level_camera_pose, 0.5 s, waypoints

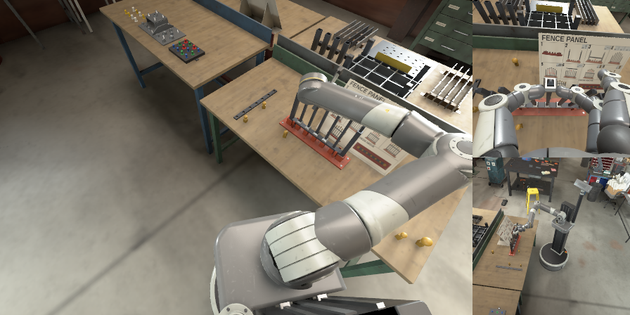R 417 641 695, 61 61 50, 65 -3 -76, 19, tips 0 -24 158, 30 95 176, 0 18 161, -30 94 176. Base. Head -10 58. Camera 958, 0 85 53, 100 0 0
R604660424561561550565497424019t500500500i500500500m500500500r500500500 B500500500 E500500

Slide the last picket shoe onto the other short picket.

R604661424576514564564499423004t500517490i500500499m500474484
